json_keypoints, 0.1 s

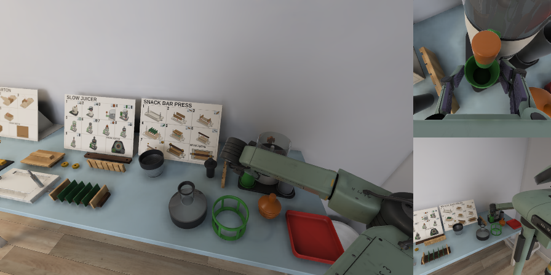R 764 101 85, 59 -15 -79, -24 -97 1, 71. Base. Camera 235 39 605, 73 36 -58, 45 -90 0
{"arm": {"points": [692.9, 119.7, 180.2, 774.8, 145.4, 84.8, 752.6, 57.2, 85.4]}, "base": [0.0, 0.0, 0.000]}

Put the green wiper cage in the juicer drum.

{"arm": {"points": [683.5, 121.8, 197.2, 765.4, 147.4, 101.8, 743.2, 59.3, 102.4]}}
